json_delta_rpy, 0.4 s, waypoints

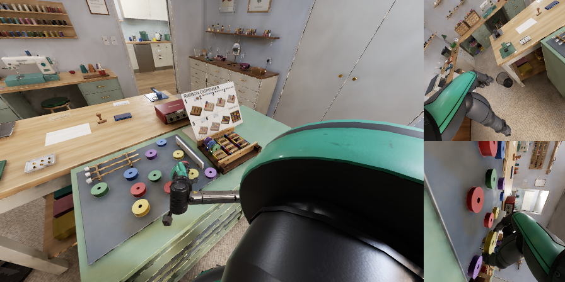R 408 -297 62, 7 -78 -62, 100 8 1, 33, tips 15 12 125, 14 77 125, 6 44 65, -10 41 57, -21 40 52. L 396 451 455, 0 0 -100, -100 0 0, 96, tips 15 12 123, 21 -106 124, 4 -106 125, -13 -107 122, -28 -104 102. Base. Head -48 37. Camera 102 -64 562, 50 -59 -63, -74 -67 4

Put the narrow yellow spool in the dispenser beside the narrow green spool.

{"right": {"position": {"x": 0.4, "y": -46.1, "z": 56.2}, "rotation": {"roll": 14.8, "pitch": -11.6, "yaw": -21.6}, "grip": 0.20, "thumb": {"thumb_x": 0.7, "thumb_y": 12.3, "thumb_z": -1.1}, "index": {"index_x": 1.4, "index_y": -11.8, "index_z": -1.1}, "middle": {"middle_x": 0.0, "middle_y": 1.0, "middle_z": -1.7}, "ring": {"ring_x": -0.1, "ring_y": 0.1, "ring_z": -0.4}, "little": {"little_x": -0.3, "little_y": 1.7, "little_z": -1.6}}, "left": {"position": {"x": -0.7, "y": -0.6, "z": 0.7}, "rotation": {"roll": 0.0, "pitch": 0.3, "yaw": 0.1}}, "base": {"forward": 0.0, "left": 0.1, "turn_left": 0.0}}
